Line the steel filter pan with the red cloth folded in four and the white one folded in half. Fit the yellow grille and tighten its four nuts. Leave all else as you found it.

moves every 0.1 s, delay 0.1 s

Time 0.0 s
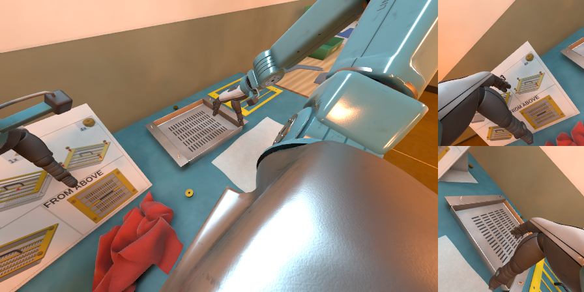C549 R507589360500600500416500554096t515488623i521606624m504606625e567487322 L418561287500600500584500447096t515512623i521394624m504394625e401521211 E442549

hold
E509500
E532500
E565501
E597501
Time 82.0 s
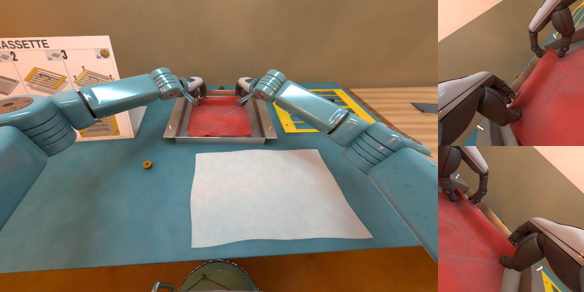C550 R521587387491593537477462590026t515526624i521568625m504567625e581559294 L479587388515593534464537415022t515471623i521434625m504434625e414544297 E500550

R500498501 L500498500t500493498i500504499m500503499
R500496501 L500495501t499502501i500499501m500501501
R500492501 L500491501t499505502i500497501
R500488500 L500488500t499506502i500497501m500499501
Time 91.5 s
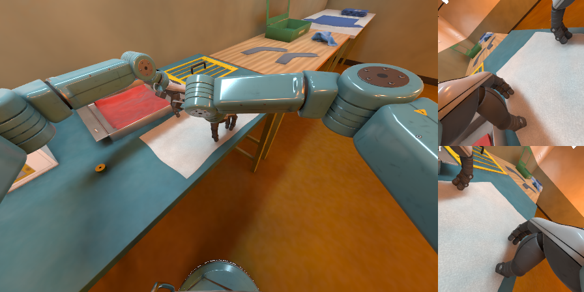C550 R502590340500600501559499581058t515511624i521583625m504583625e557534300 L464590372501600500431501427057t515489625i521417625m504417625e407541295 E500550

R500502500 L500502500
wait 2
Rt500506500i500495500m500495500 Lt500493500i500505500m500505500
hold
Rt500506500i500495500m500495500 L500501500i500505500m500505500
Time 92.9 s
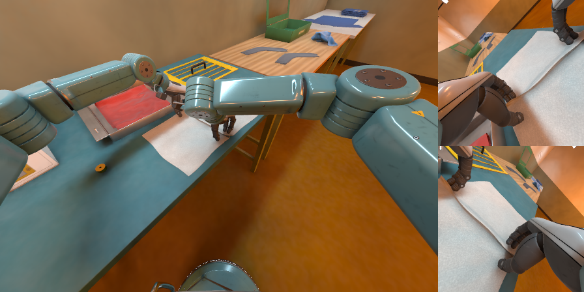C550 R501591340500600501559499581035t515520624i521569625m504570625e557535301 L464591372501600501431501427033t515479625i521431625m504431625e408541295 E500550

Rt500505500i500495500m500495500 Lt500495500i500505500m500505500
Rt500505500i500495500m500495500 Lt500494500i500505500m500505500
Rt500505500i500495500m500495500 Lt501494500i500505500m500505500
Rt500505500i500495500m500495500 Lt501494500i500506500m500505500
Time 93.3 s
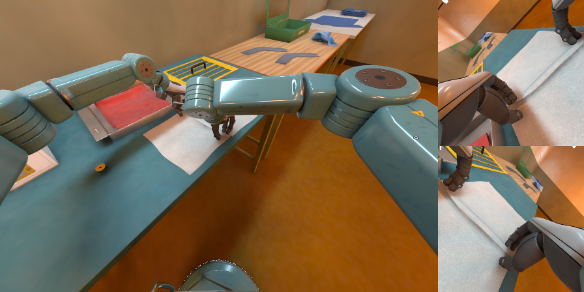C550 R501591340500600501559499581024t515524625i521563625m504564625e557535301 L464591372501600501431501427022t515474625i521437626m504437625e408541295 E500550

Rt500506500i500495500m500495500 Lt500494500i500506500m500505500
Rt500506500i500494500m500495500 Lt500494500i500506500m500505500
Rt500506500i500494500m500495500 Lt500494500i500506500m500505500
Rt500507500i500494500m500494500 Lt500494500i500506500m500505500
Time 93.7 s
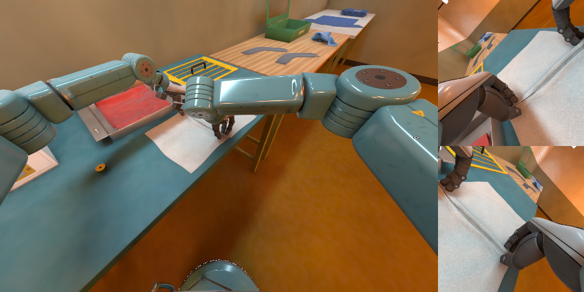C550 R501591340500600501559499581014t515529625i521557626m504558626e557535301 L464591372501600501431501427009t515467625i521443626m504443625e407541295 E500550

Rt500508499i500493499m500494499 Lt500493499i500507499m500505500
Rt500507499i500493498m500494499 Lt500492499i500507498m500506500
Rt500507499m500494499 Lt500494499m500506499
Rt500506500m500495500 Lm500501499
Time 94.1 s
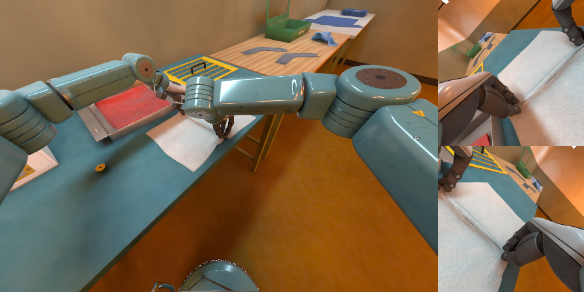C550 R501591340500600501559499581000t515535625i521550625m504552625e557535301 L464590372501600501431501427001t515464626i522448626m504448626e407541295 E500550

Rt501506498m500499499 Lt501487496i498509497m500503498
Rt501515495i499492497m501496497 Lt502480493i498513495m500505497
Rt502522492i498487495m501493496 Lt502476490i498516493m500507496
Rt502522492 Lt502476491
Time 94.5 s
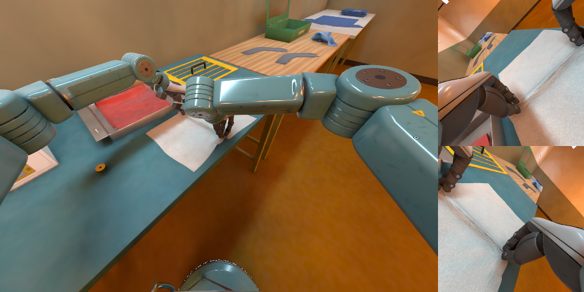C550 R501591340500600501559499581000t515536625i521549625m504551625e557535301 L464590372501600501431501427000t515463626i521449626m504449625e407541295 E500550

Ri499487495m500492497 Lm501506497
Ri502488495 Li493513494
hold
hold
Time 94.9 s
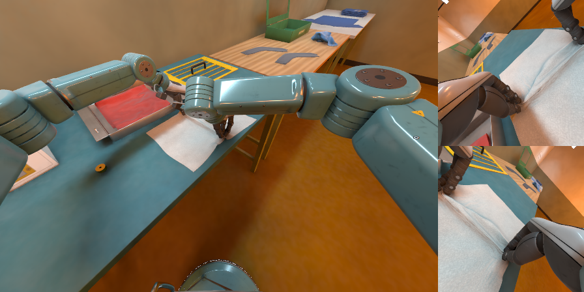C550 R501591340500600502559499581000t513536625i517547624m504549625e557535301 L464590372501600501431501427000t516463625i526451625m504451625e407541295 E500550

hold
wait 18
R500501500 L499501501
R500498500 L499498501
R500492500 L499492501
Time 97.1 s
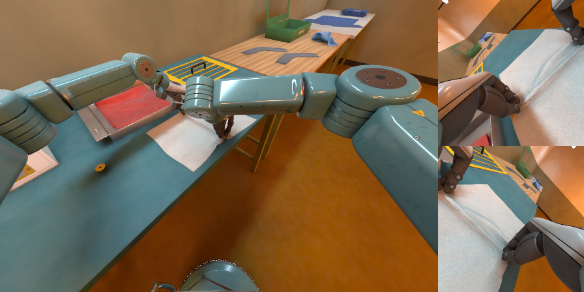C550 R501590340500600501559499581000t514536625i519547624m504549626e557535301 L464590372501600500431501427000t515462625i524449626m504451625e407541295 E500550

R501485500 L499485500
R501479500t503522492e500485499 L499479500
R500475499 L499475500i496514494
R500475499 L499475500e501485500
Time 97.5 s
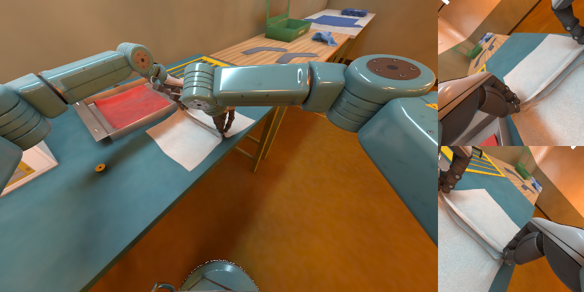C550 R501583340500600501559499581000t514537625i519546624m504548625e557531300 L464583372501600501431501427000t515462625i524450626m504451625e407539295 E500550

R500478500e499480497 L500478500e501486500
R501482501e498479497 L500482500
R500488500 L500489500
R500494500 L500494501
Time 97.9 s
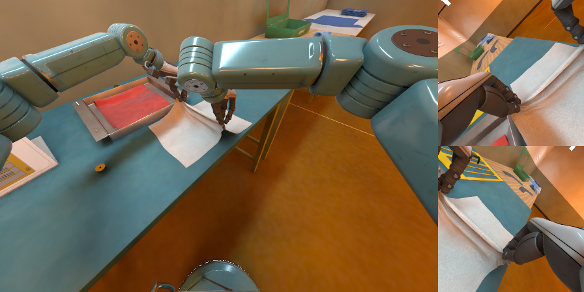C550 R501574340500600501559499581000t514537625i519546624m504548625e557523299 L464574371501600501431501427000t516461625i525452625m504451625e408533295 E500550

hold
L500499500
R500500500
hold
hold
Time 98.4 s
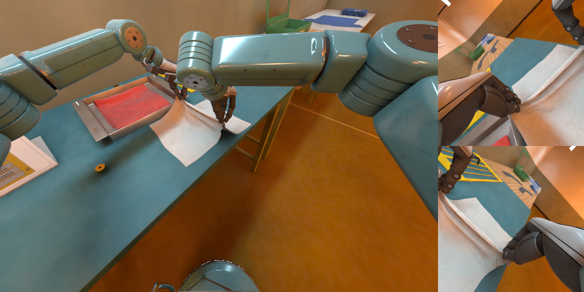C550 R501573340500600501559499581000t514537625i519546624m504548625e557522299 L464573371501600501431501427000t516461625i525452625m504451625e408532295 E500550

R500495500 L500496500
R500489500 L500490500
R501480500e499480495 L500480500
R501473499e498474493 L500472500
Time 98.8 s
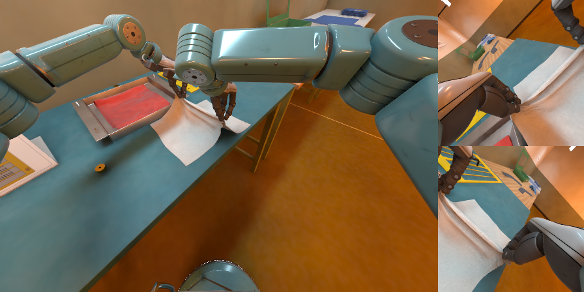C550 R501570340500600501559499581000t514537625i519546624m504548625e557521298 L464570371501600501431501427000t516461625i525452625m504451625e408532295 E500550

R500464499e496473492 L499464500
R500460499e495470489 L499460500
R500458500e496471488 L500458500
R501459500e495477490 L500459499
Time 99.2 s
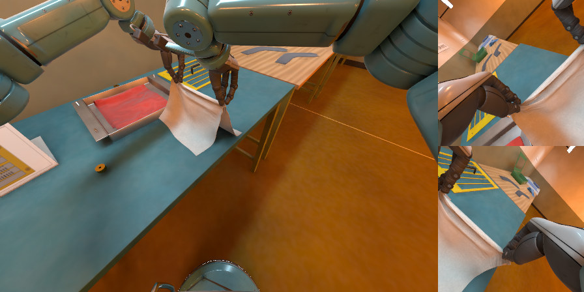C550 R501555339500600501559499581000t514537625i519546624m504548625e556509295 L464555371501600501431501427000t516461625i525452625m504451625e410525295 E500550

R503462498501498499500e500475487 L500462495501499499500
R505468496502495499500e507477487 L501467491502498499500
R509473494504491499500e518482489 L501474484504496498500
R512479492505487499500e526487491 L503479478505495497500
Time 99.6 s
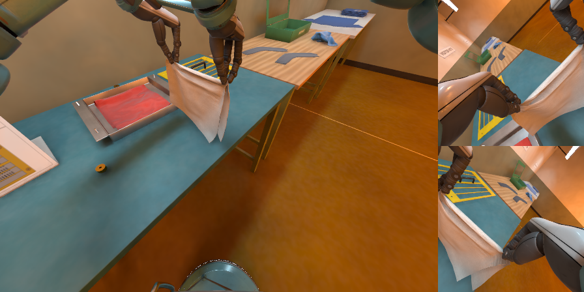C550 R503539339501600504555496584000t514537625i519546624m504548625e556498290 L464539369502600503433504426000t516461625i525452625m504451625e412517294 E500550

R514482491506485499500 L503483474505494497500
R515485490507484499500 L504485471505494496500
R516487489507484499500 L505487470505494496500
R516487489507484498500 L505487470506493496500
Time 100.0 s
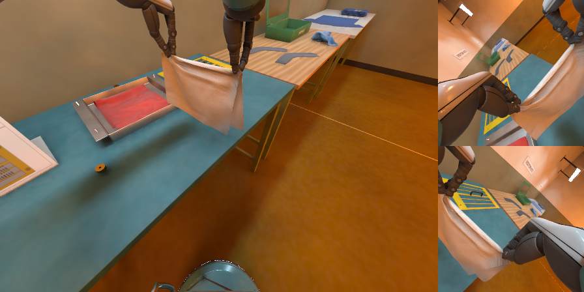C550 R509532335501599514535487593000t514538625i519546624m504548625e569494286 L466532357507599511440513421000t515461625i525452625m504451625e401514287 E500550

R515490490507484498500 L505490470505493496500e481492483
R514493490506484499500 L505493470505493496500
R514496491506484499500 L506497470505494496500
R514499491507484499500 L508499470506494496500
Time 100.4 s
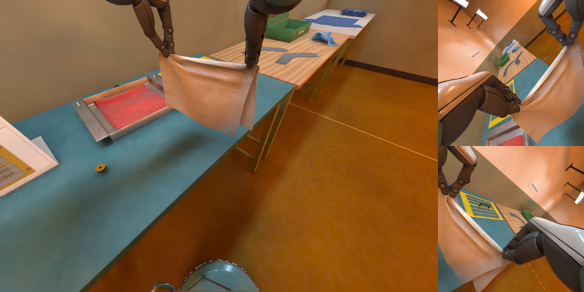C550 R515528331498597524511477597000t514538625i519546624m504548625e583494281 L468528345510597521450523417000t515461625i525452625m504451625e393511280 E500550

R513500491507484499500 L508500470506493496500
R513500491506484498500 L507500470505493496500
R512501493506485498500 L507500473504494497500
R510501494505488499500 L506500477504495497500e497493493
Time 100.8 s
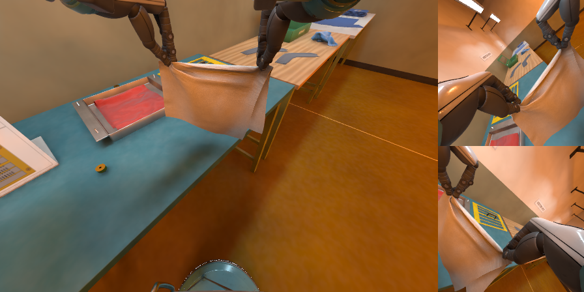C550 R520528327494594533488467594000t514538625i519546624m504548625e597499277 L472528332514594531460534415000t515461625i525452625m504451625e388511276 E500550

R507500496503492499500 L504501483503497498500
R504500497502495500500 L502500489501498499500
R502500499501497500500 L500500496500499500500
hold
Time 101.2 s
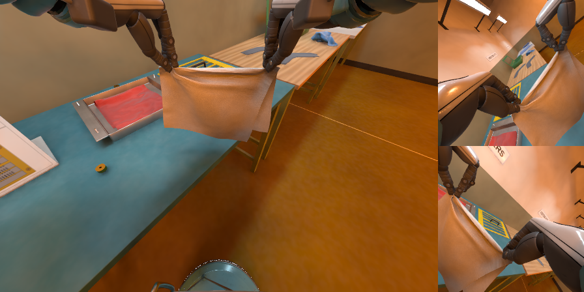C550 R523528326490593537477462590000t514538625i519546624m504548625e605503273 L473528326515593535465538414000t515461625i525452625m504451625e387509274 E500550

hold
hold
hold
hold
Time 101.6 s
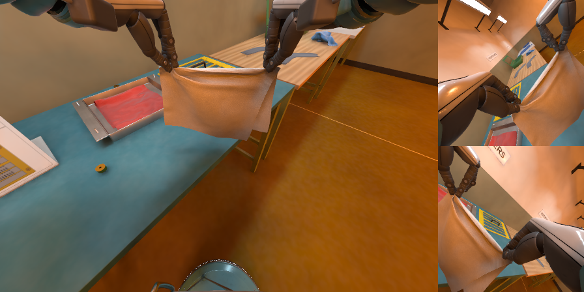C550 R523528326490593537476462589000t514538625i519546624m504548625e605504273 L473528326515593535465538414000t515461625i525452625m504451625e387508274 E500550

hold
B502498503
B506495511
L500501501 B511490523
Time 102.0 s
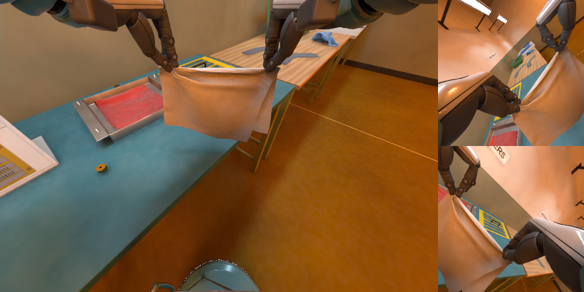C550 R523528326490593537476462589000t514538625i519546624m504548625e606504273 L473528326515593535465538414000t515461625i525452625m504451625e387509274 E500550

B516484534
B521480543
B526476552
B530473560
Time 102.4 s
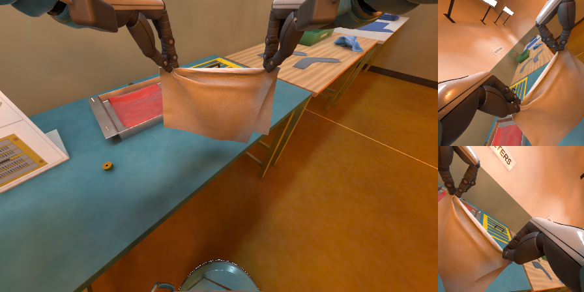C550 R523528326490593537476462589000t514538625i519546624m504548625e605504270 L474528326515593535465538414000t515461625i525452625m504451625e387509275 E500550

B533470567
B535468571
B537467574
B538467576
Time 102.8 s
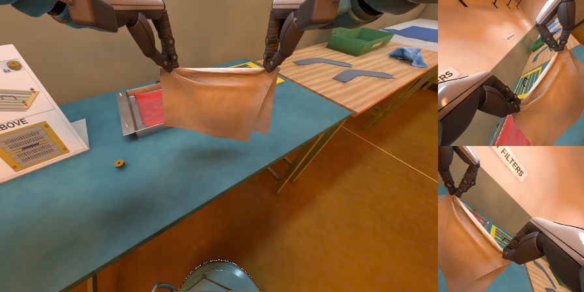C550 R523528326490593537476462589000t514538625i519546624m504548625e605504268 L473528326515593535465538414000t515461625i525452625m504451625e387509275 E500550

B538467576
B537468574
B535469571
B532471566
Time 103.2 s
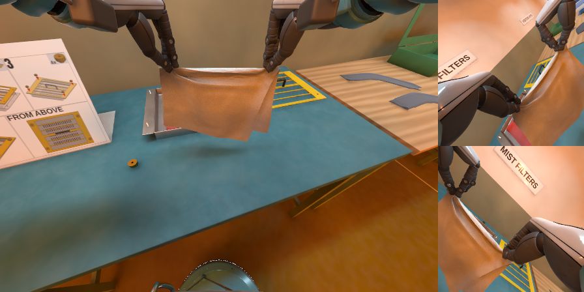C550 R523528326490593536476462589000t514538625i519546624m504548625e605504268 L473528326515593535465538414000t515461625i525452625m504451625e387509275 E500550

B529473559
R500500500i501489495 B525477551
B521481542
B516485533
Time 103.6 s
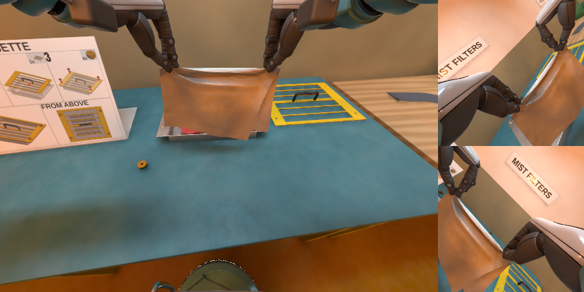C550 R523528326490593536476462589000t514538625i517547624m504548625e605504270 L473528326514593535465538414000t515461625i525452625m504451625e387509274 E500550

B510490522
B505495511
hold
hold
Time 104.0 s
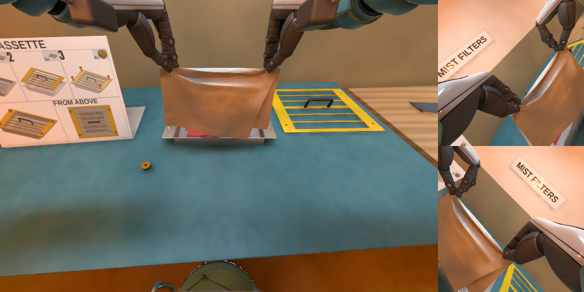C550 R523528326490593536476462589000t514538625i518547624m504548626e605504273 L473528326514593535465538414000t515461625i525452625m504451625e387509274 E500550

hold
hold
R500500500500500500500 L500500500
hold
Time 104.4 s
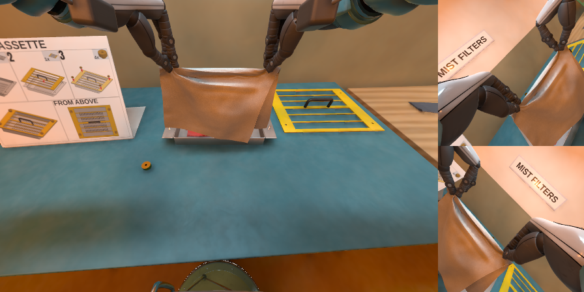C550 R523528326490593537476462589000t514538625i518547624m504548626e605504273 L473528326514593535465538414000t515461625i525452625m504451625e387509274 E500550

hold
hold
hold
hold
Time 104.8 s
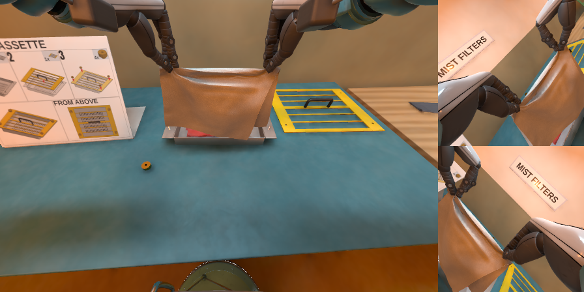C550 R523528325490593537476462589000t514538625i518547624m504548626e605504273 L474528326514593535465538414000t515461625i525452625m504451625e387509274 E500550

hold
hold
hold
hold
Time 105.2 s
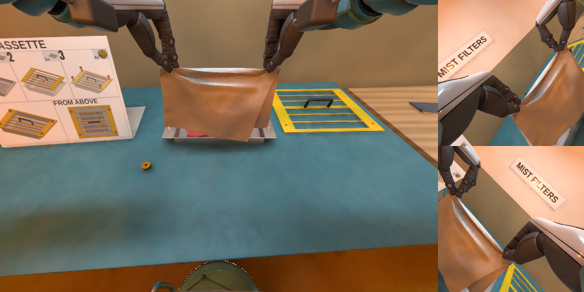C550 R523528325490593537476462589000t514538625i518547624m504548626e605504273 L474528326514593535465538414000t515461625i525452625m504451625e387509274 E500550

hold
hold
hold
hold
B495500500
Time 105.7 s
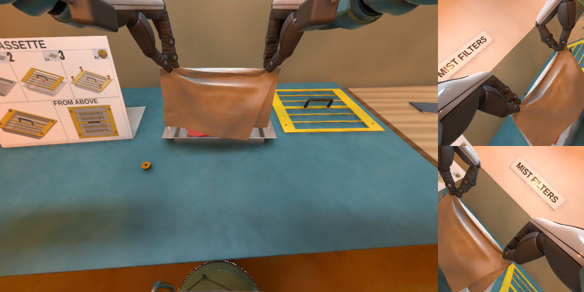C550 R523528325490593537476462589000t514538625i518547624m504548626e605504273 L474528326514593535465538414000t515461625i525452625m504451625e387509274 E500550

B483498500
B469496500
B456495500
B447494500
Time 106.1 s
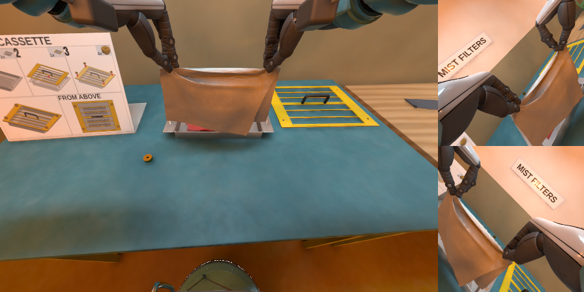C550 R523528325490593536476462589000t514538625i518547624m504548626e605504275 L474528326514593535465537414000t515461625i525452625m504451625e387509276 E500550

B443493500
B444493500
B449494500
B458495500
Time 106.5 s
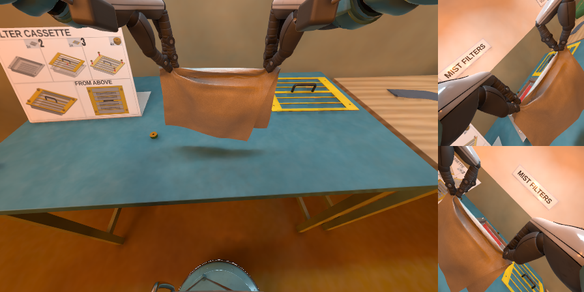C550 R523528326490593537476462589000t514538625i518547624m504548626e605504276 L474528326514593535465538414000t515461625i525452625m504451625e387509277 E500550

B470496500
B484498500
hold
hold
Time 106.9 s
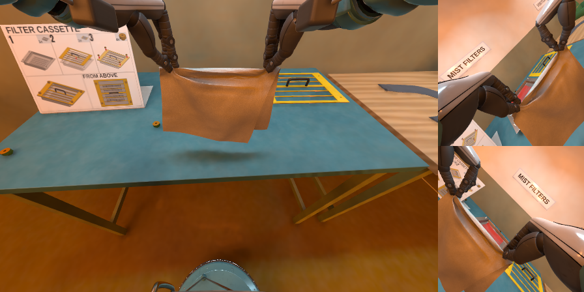C550 R523528326490592537476462589000t514538625i518547624m504548626e605504274 L474528326514593535465538414000t515461625i525452625m504451625e387509274 E500550

hold
hold
hold
hold
